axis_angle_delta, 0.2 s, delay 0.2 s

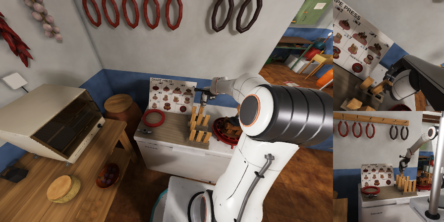R 704 21 1051, 1 0 -100, 100 -1 1, 8, tips 22 53 176, 34 82 177, 9 82 177, -15 60 80, -31 60 72. Base. Head 12 46. Camera 20 173 1636, 68 14 -72, 20 -98 0

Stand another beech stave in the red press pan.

position: -0.2 -9.4 2.7; rotation: 0.12 -0.54 0.83 0.6; gripper: 0.0; thumb: 0.2 2.2 -0.8; index: -0.2 -1.1 -0.4; middle: -0.1 -1.0 -0.5; ring: 0.0 0.0 0.0; little: 0.1 -0.1 0.1
head: -0.1 0.0
